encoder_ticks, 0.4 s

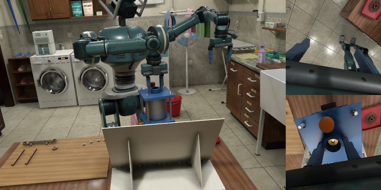R joints 97 17 -91 86 -83 91 80, 477 -26 1105, 0 1 -100, 19 98 1, 46. L joints -18 116 21 105 114 -85 23, 395 406 1168, 0 0 -100, 0 -100 0, 110. Torso joints 491. Base. Camera 1474 -507 1463, -87 37 -33, 41 91 -6
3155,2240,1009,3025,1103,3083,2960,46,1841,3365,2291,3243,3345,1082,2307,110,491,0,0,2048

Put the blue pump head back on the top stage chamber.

3153,2242,1008,3029,1101,3081,2961,61,1840,3365,2291,3242,3345,1082,2307,110,491,0,0,2048
